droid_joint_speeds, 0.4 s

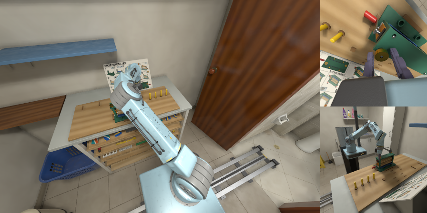R joints -33 58 -55 68 19 90 90, 688 88 1014, 0 -1 -100, -70 71 0, 35. Torso joints 555. Base. Camera 16 156 1544, 65 -25 -72, -35 -94 0

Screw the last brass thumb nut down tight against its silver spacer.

[0.19, -0.14, 0.56, -0.11, -0.41, -0.16, -1.84, 0.51, -0.002, 0.000, 0.000, 0.000]
